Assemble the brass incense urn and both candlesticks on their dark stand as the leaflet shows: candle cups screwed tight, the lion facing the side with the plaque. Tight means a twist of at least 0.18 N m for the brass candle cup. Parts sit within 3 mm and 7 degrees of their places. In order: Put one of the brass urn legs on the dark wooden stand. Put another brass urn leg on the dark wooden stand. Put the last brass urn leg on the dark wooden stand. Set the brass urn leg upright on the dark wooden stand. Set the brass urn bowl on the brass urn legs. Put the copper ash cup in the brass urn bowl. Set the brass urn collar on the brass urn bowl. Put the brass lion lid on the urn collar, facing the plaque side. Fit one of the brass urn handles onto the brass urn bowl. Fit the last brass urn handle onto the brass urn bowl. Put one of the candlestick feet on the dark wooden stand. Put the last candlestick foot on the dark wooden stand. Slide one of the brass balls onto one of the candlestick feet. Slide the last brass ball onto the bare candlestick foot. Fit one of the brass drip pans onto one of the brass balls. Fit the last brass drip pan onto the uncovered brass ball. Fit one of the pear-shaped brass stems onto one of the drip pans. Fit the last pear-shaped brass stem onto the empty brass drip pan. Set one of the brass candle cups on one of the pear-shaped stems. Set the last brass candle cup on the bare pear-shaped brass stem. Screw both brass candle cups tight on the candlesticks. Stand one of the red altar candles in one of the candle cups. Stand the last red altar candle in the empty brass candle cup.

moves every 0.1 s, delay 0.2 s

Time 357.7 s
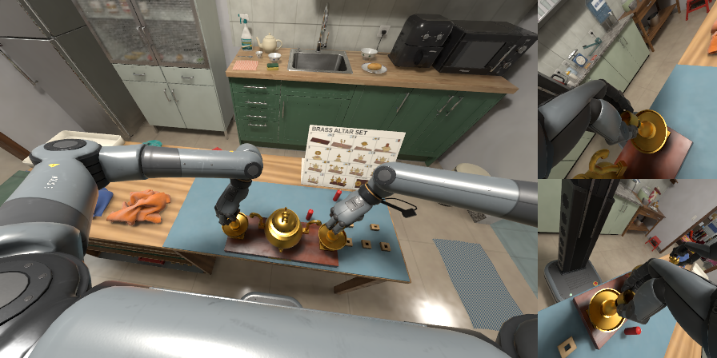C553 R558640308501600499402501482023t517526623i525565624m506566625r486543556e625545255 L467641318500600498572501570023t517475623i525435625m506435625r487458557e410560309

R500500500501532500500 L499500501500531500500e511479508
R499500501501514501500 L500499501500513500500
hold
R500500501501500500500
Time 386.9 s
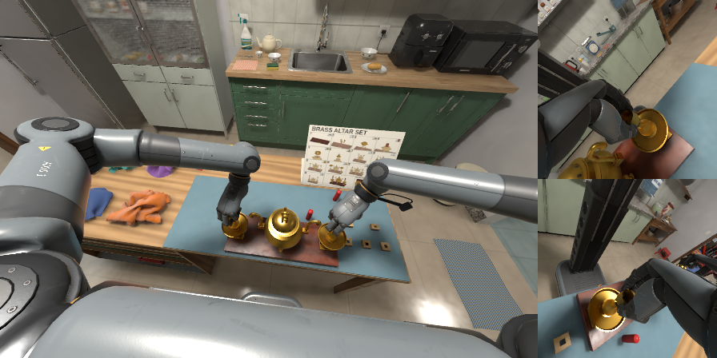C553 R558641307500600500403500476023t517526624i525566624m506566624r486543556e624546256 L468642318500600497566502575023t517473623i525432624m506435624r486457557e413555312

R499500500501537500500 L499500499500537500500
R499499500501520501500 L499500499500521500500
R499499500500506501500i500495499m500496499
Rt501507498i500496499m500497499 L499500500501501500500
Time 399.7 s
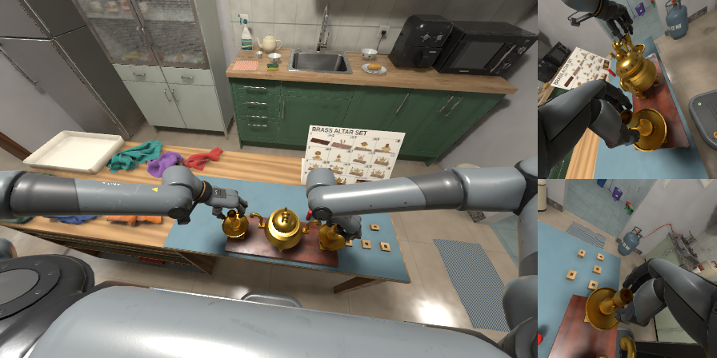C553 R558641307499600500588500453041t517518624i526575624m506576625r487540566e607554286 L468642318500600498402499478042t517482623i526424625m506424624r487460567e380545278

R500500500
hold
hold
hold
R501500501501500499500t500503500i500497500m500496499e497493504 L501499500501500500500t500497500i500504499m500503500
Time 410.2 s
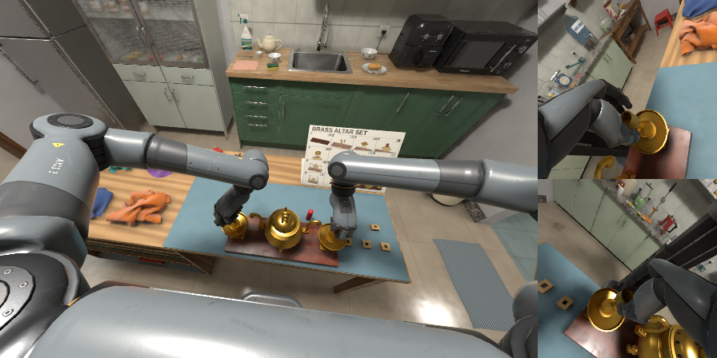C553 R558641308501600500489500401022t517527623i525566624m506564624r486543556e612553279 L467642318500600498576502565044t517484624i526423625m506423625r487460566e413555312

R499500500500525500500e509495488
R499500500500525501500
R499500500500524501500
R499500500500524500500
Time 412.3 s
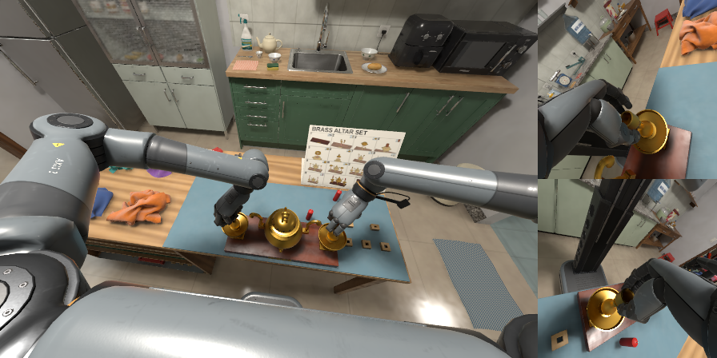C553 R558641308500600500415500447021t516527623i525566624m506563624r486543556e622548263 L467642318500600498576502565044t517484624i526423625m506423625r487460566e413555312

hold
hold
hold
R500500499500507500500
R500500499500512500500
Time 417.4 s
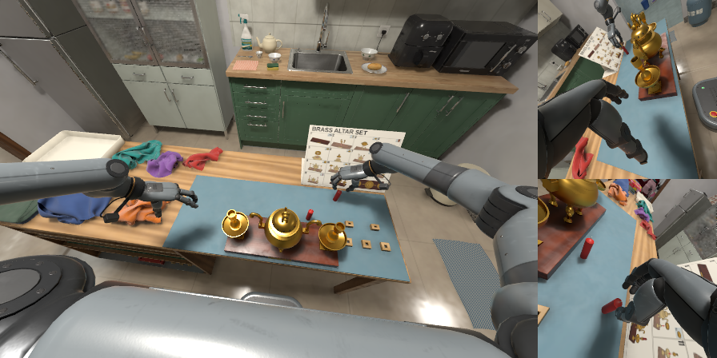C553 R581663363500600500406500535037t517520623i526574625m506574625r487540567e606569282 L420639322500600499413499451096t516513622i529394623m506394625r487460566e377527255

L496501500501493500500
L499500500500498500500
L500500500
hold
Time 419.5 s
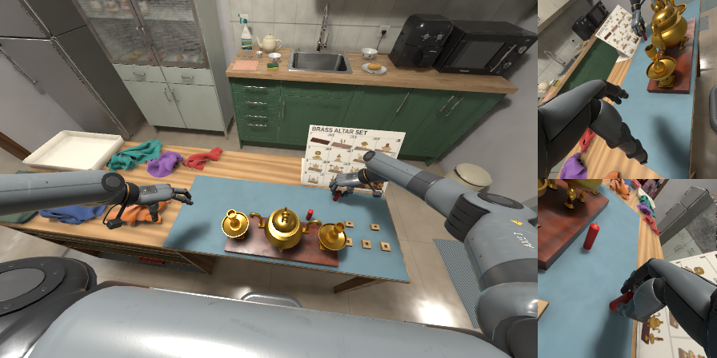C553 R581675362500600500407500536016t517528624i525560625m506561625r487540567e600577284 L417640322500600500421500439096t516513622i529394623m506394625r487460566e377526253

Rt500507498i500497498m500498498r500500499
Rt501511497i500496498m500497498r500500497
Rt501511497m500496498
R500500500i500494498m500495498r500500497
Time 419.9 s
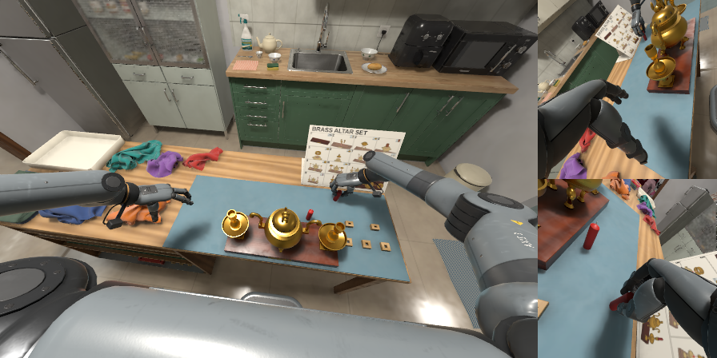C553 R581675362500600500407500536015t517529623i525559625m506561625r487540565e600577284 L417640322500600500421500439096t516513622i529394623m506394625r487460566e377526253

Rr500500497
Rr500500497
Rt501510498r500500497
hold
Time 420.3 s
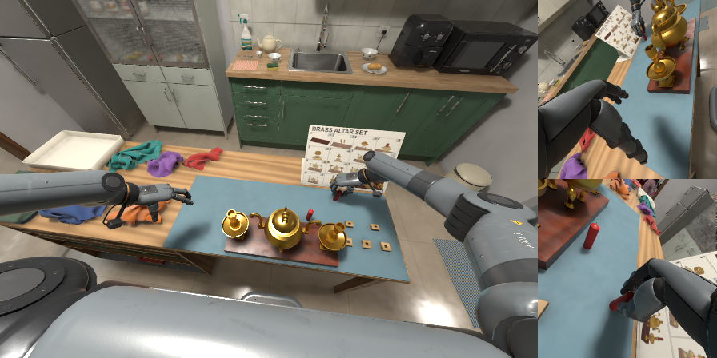C553 R581675363500600500407500536014t517529623i525559625m506561624r487540561e600577284 L417640322500600500421500439096t516513622i529394623m506394625r487460566e377526253

Rr500501497
hold
R500498500
R500496500500499501500r500501499
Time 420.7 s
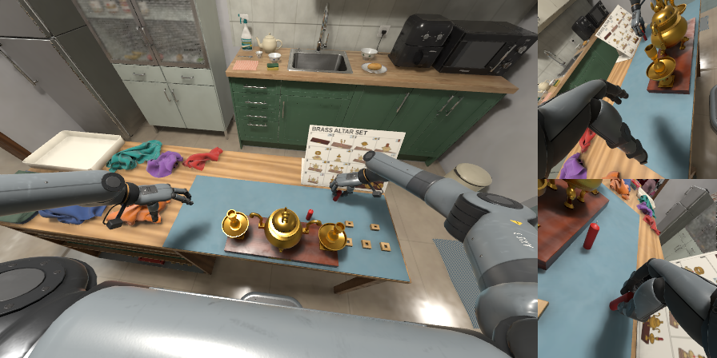C553 R581675362500600500407500536014t517529623i525559625m506561624r487541558e600577284 L417640322500600500421500439096t516513622i529394623m506394625r487460566e377526253

R501491500
R500488500
R500487500e508488498
R500490499
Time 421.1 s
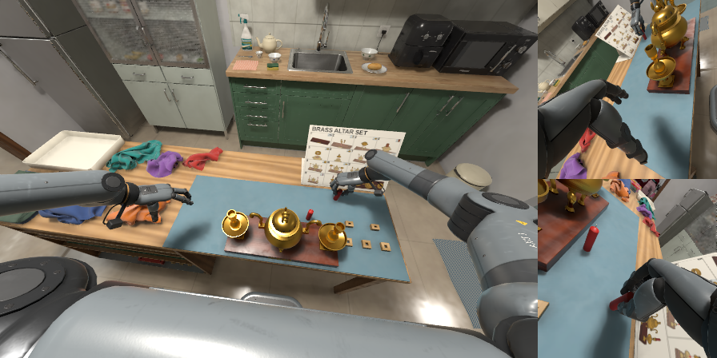C553 R581671363500600500406499535014t517529623i525559625m506561624r487542557e602576283 L417640322500600500421500439096t516513622i529394623m506394625r487460566e377526253

R500494499
hold
hold
hold
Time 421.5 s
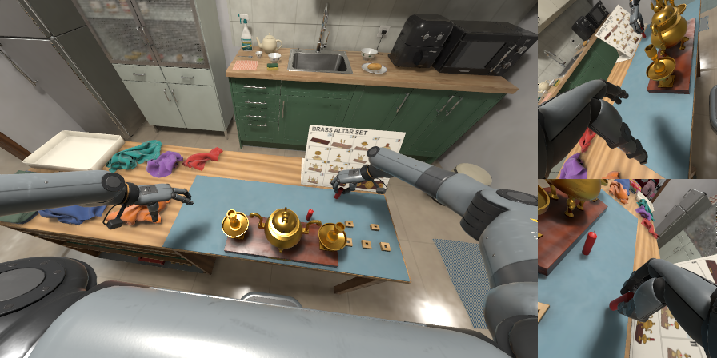C553 R581669362500600500406499535014t517529623i525559625m506561624r487542557e604573283 L417640322500600500421500439096t516513622i529394623m506394625r487460566e377526253

R499492498500499500500
R498481495500497500500
R497467491500495499500
R495456487500493499500e521469489
R493449484500491500500e520465487
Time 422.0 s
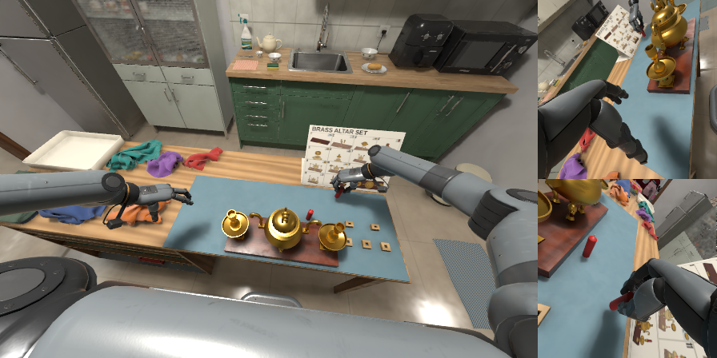C553 R580661360500600501405500531014t517529623i525559625m506561624r487542557e608567280 L417640322500600499421500439096t516513622i529394623m506394625r487460566e377526253

R492447481500491500500
R490449477499491500500
R488453472499490500500
R485460465499490500500
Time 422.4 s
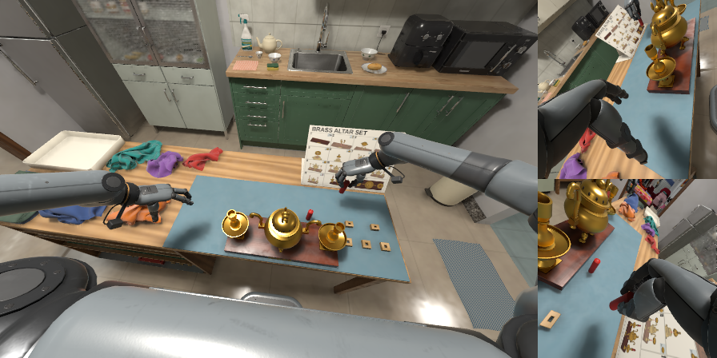C553 R577641354501600502402501520014t517529623i525559625m506561624r487542557e617553272 L417640322500600500420500439096t516513622i529394623m506394625r487460566e377526253

R483467459499491500500e512474475
R481475454499491500500
R479482451499491500500
R478489450499491500500
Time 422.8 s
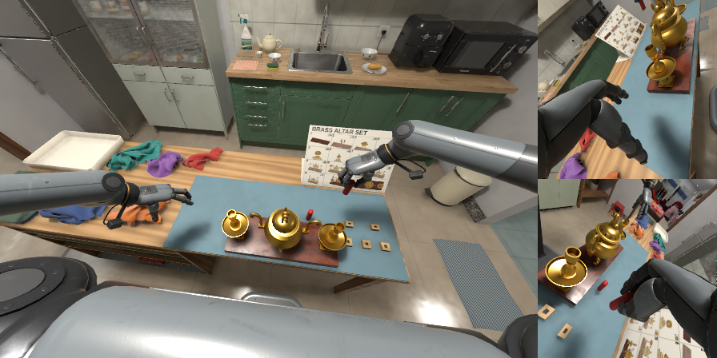C553 R570625338502600502400502506014t517529623i525559625m506561624r487542557e623542261 L417640322500600499420500439096t516513622i529394623m506394625r487460566e377526253

R480493450499491500500
R482498456499492500500
R485501465500494500500
R490503477499496500500
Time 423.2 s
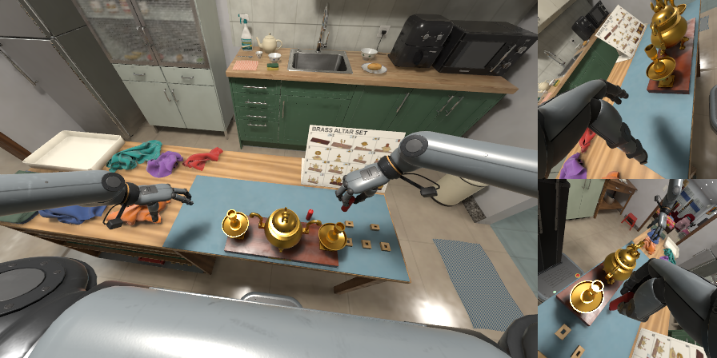C553 R562621316503600501400503492014t517529623i525559625m506561624r487542557e625536250 L417640322500600500420500439096t516513622i529394623m506394625r487460566e377526253

R495504488499498501500
R498503495
Rt502511497r500501499
R500500500
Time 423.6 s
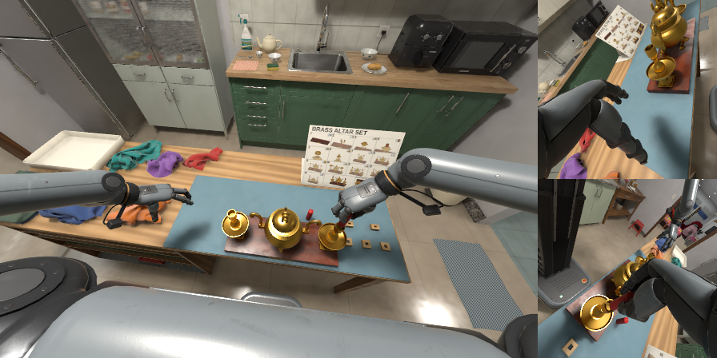C553 R558622307502600501401502487014t517529623i525559625m506561624r487542557e626536247 L417640322500600500421500439096t516513622i529394623m506394625r487460566e377526253

hold
hold
R500501500
R500503500500499499500
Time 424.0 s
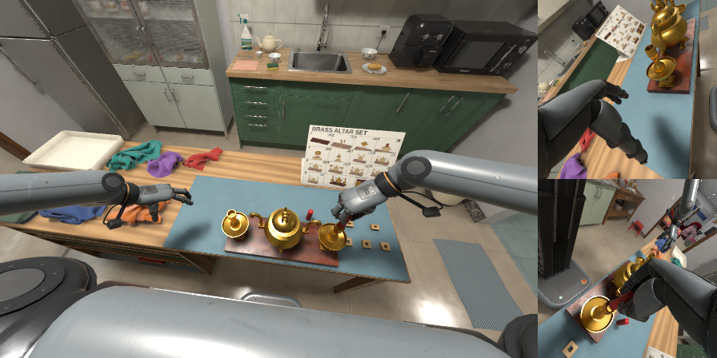C553 R558622307502600501401502487014t517530623i525559625m506561624r486543556e626536247 L417640322500600500421500439096t516513622i529394623m506394625r487460566e377526253

R500505500
R500505500
R500505500
R500505500
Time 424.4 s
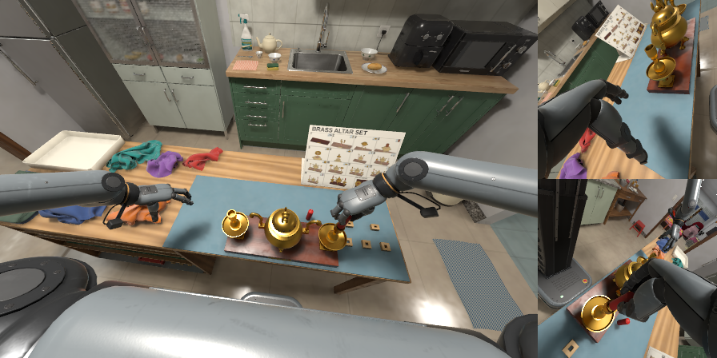C553 R558624307503600501401503487014t517530623i525559625m506561624r486543556e626537248 L417640322500600500421500439096t516513622i529394623m506394625r487460566e377526253

R500505499
R500505499
R500505500e499499503
R500505500
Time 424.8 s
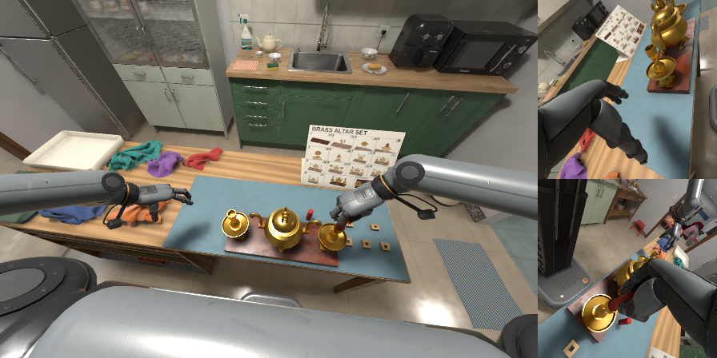C553 R558626307503600501401503487014t517530623i525559625m506561624r486543556e626538249 L417640322500600500421500439096t516513622i529394623m506394625r487460566e377526253

R500505500
R500506500
R500505500
R500504500
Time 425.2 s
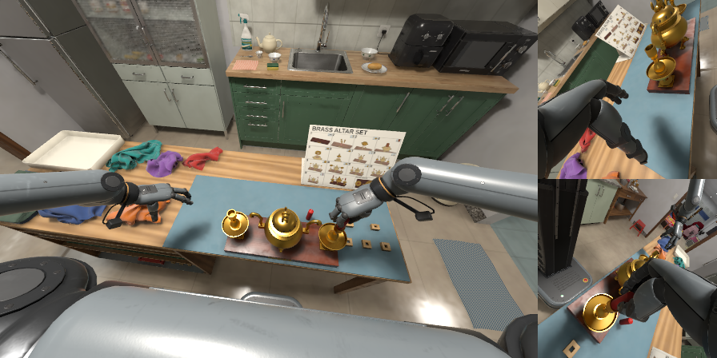C553 R558629307503600501401503487014t517530623i525559625m506561624r486543556e626538250 L417640322500600500421500439096t516513622i529394623m506394625r487460566e377526253

R500504500
R500500500
hold
hold
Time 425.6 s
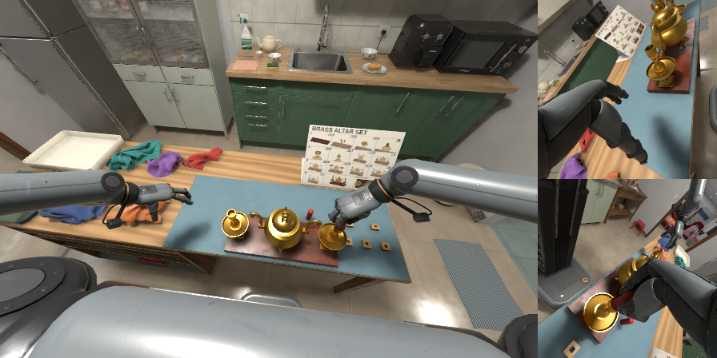C553 R558629307503600501401503487014t517529623i525559625m506561624r486543556e626538250 L417640322500600500421500439096t516513622i529394623m506394625r487460566e377526253

hold
hold
hold
Rt501509498i500496499m500496499
Rt500504499i500498499m500498499
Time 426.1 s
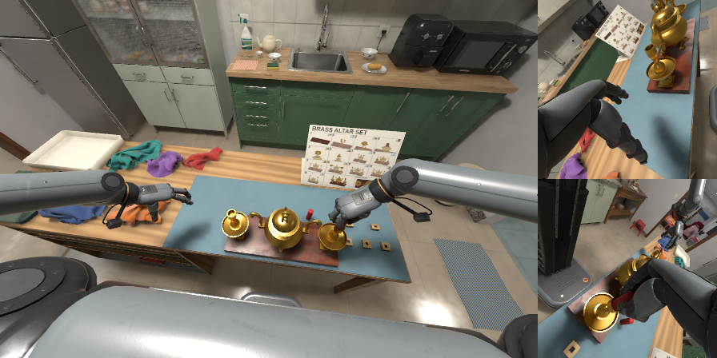C553 R558629307503600501401503487014t517529623i525559625m506561625r486543556e626538250 L417640322500600500421500439096t516513622i529394623m506394625r487460566e377526253

Rt500499500i500501500m500501500
R500499500t500499500
R500495500t500498500i500502500m500502500
R500490500t500498500i500502500m500502500
R500482500t500496500i500505500m500505500r500500501
R500475500500499500500t500491500i501512500m500511500r500499505
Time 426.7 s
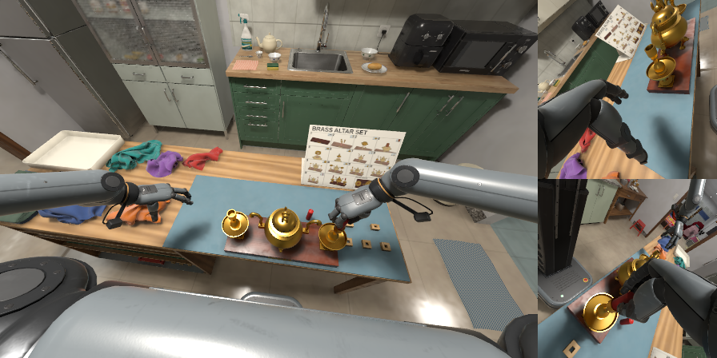C553 R558628307503600501401503487019t517527623i525561625m506563625r486543556e625537249 L417640322500600500421500439096t516513622i529394623m506394625r487460566e377526253

R498475505500498500500t500493500r500497506
R495481511500496500500t500496500m500506500r500498507
R491500520500494500500r500499505
R489520527499493500500r500500504
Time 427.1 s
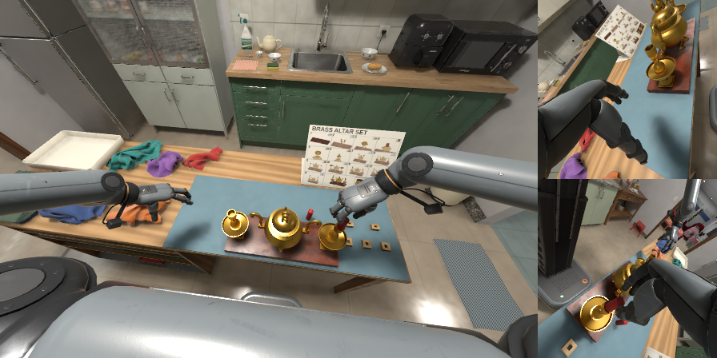C553 R557618309503600502401503484037t517520623i526572625m506573625r487541562e625535249 L417640322500600500421500439096t516513622i529394623m506394625r487460566e377526253

R488535529499493501500
R489544528500493501500e486527539
R489548527501493501500
R489547526501492500500
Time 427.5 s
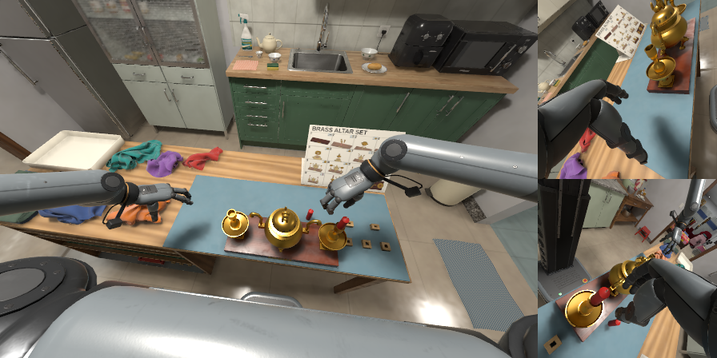C553 R552628319502600500403502474038t517519624i526574625m506574625r487540566e621545266 L417640322500600500421500439096t516513622i529394623m506394625r487460566e377526253

R489547525501492500500
R490546524501493500500
R492542520501495500500e474528524
R494535515501496500500
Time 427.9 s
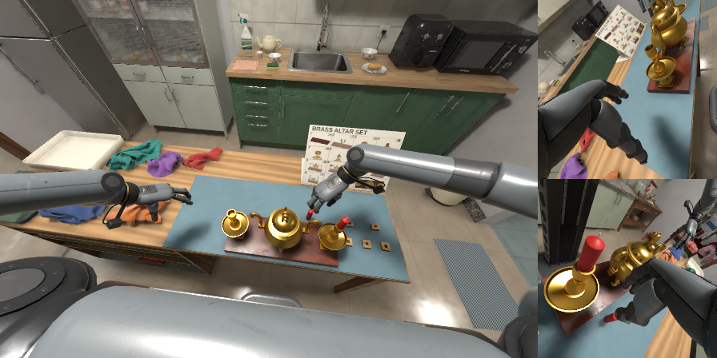C553 R547648331501600501407501463038t517519624i526574625m506574625r487540566e610561280 L417640322500600500421500439096t516513622i529394623m506394625r487460566e377526253

R496523509501497500500
R498513504
R500505502
hold
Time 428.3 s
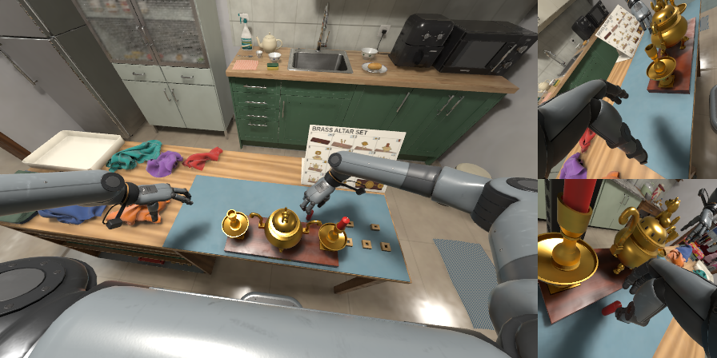C553 R545662337501600501409501458038t517519624i526574625m506574625r487540566e603568285 L417640322500600500421500439096t516513622i529394623m506394625r487460566e377526253

R500500500
hold
hold
R500503500
R500508501499499501500
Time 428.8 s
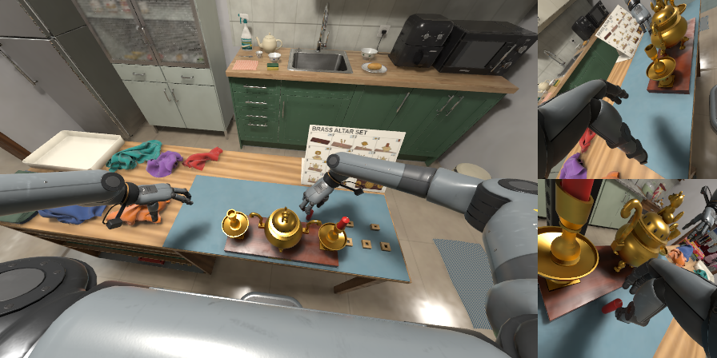C553 R545663338501600501409501458038t517519624i526574625m506574625r487540566e603569285 L417640322500600500421500439096t516513622i529394623m506394625r487460566e377526253

R499514501
R499518501
R500520501
R500519500t500503500i500497500m500497500
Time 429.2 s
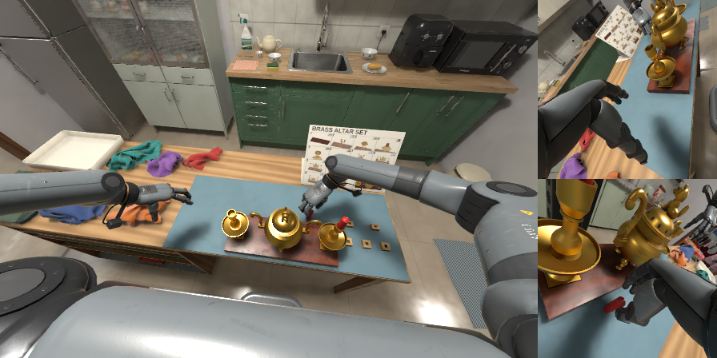C553 R545668338500600500410500457038t517519624i526574625m506574625r487540566e600573286 L417640322500600500421500439096t516513622i529394623m506394625r487460566e377526253

R500514499500500500500t500505500i500495500m500495500
R500508500t500505500m500495500
R501504500t500504500i500495500m500495500
R500501500500501500500t500504500i500495500m500495500e499498502
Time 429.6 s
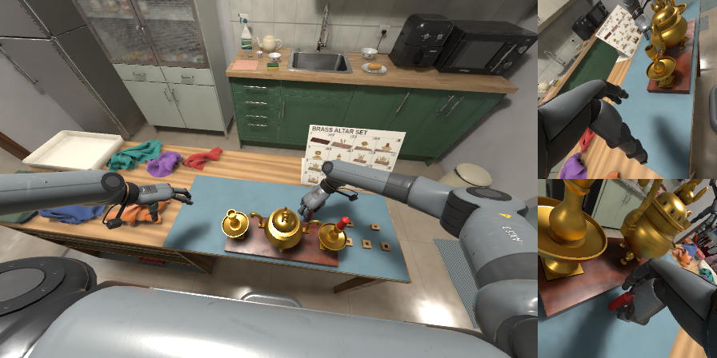C553 R545675338500600500410500457029t517524623i526569625m506569625r487540566e597577287 L417640322500600500421500439096t516513622i529394623m506394625r487460566e377526253

R500500500t500504500i500495500m500495500
R500500500500500500500t500504500i500495500m500495500
R500500500500499500500t500504500i500495500m500495500
R500500500t500504500i500495500m500495500
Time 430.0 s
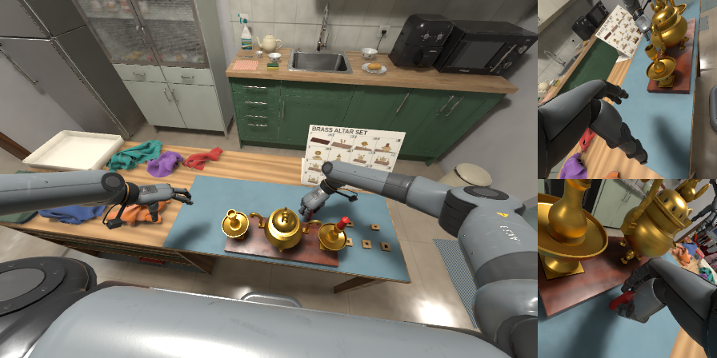C553 R545675338500600500409500458019t517528624i525564625m506563625r487540566e597576287 L417640322500600500421500439096t516513622i529394623m506394625r487460566e377526253

Rt500499500i500499500m500495500
Rt500504499i500498499m500499499
Rt500508498i500497499m500498498r500500498
Rt501510498r500500497
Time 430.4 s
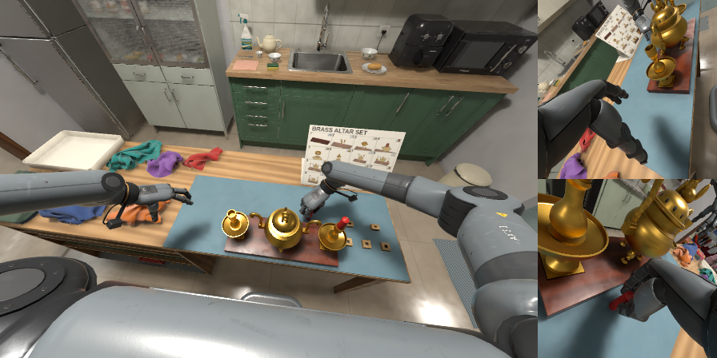C553 R545675338500600500410500457017t517527624i525561625m506560625r487540566e597577287 L417640322500600500421500439096t516513622i529394623m506394625r487460566e377526253

Rt501508498i500497499
Ri500495499m500496499r500500497
Rr500500497
Rt501508498
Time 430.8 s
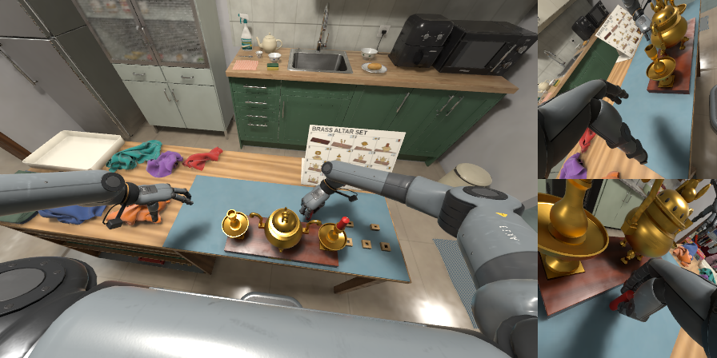C553 R545675338500600500410500457015t517530623i525561625m506561625r487540563e597577287 L417640322500600500421500439096t516513622i529394623m506394625r487460566e377526253

Rr500500497
hold
Rt501509498m500496498r500501497
R500498500
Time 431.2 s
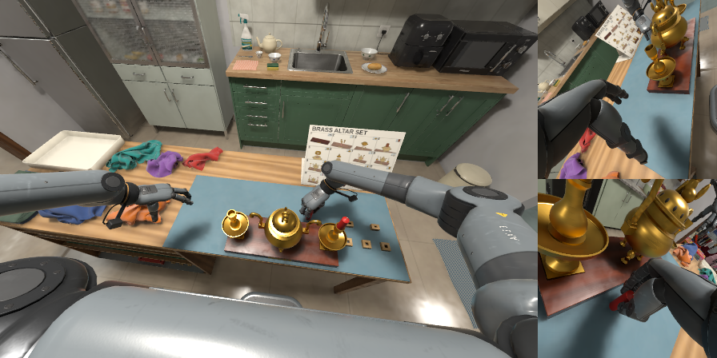C553 R545675338500600500410500457015t517529623i525561625m506560625r487540559e597577287 L417640322500600500421500439096t516513622i529394623m506394625r487460566e377526253

R500495499i500495498r500501498
R500491500500501500500r500501499
R500487500r500501499
R500487500t501510497r500501499
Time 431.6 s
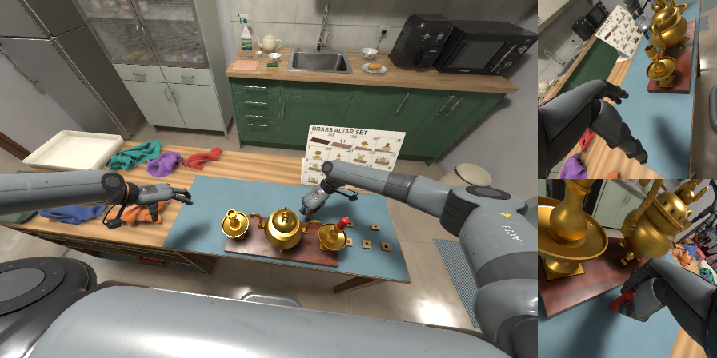C553 R545673338500600500409500458015t517529623i525561625m506560624r487542557e598575287 L417640322500600500421500439096t516513622i529394623m506394625r487460566e377526253

R500490500
R501494500m500496498
Ri500494498m500495498
hold
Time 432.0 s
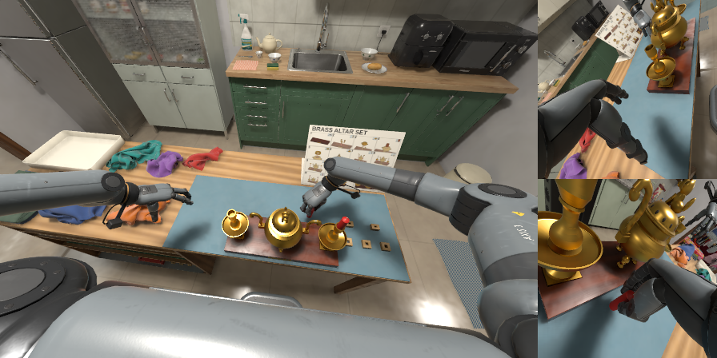C553 R545669338500600500409500458014t517530623i525561625m506560624r486543556e600573286 L417640322500600500421500439096t516513622i529394623m506394625r487460566e377526253

hold
R497492499
R494482498
R490467498e509479501
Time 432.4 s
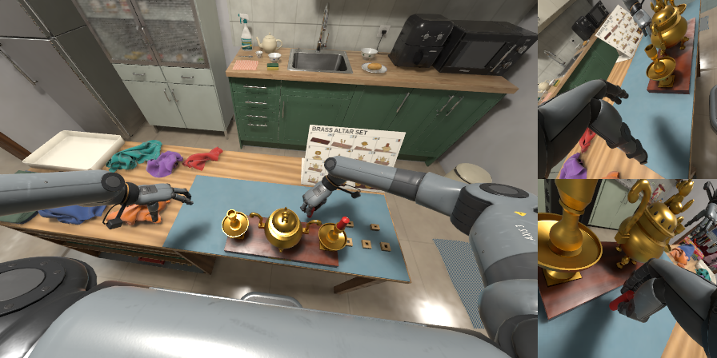C553 R544666338500600500409500458014t517530623i525561624m506560624r486543556e600572286 L417640322500600500421500439096t516513622i529394623m506394625r487460566e377526253

R486455497e511474500
R484448496e510472500
R483446496499501500500e508472500
R481446496e506472500
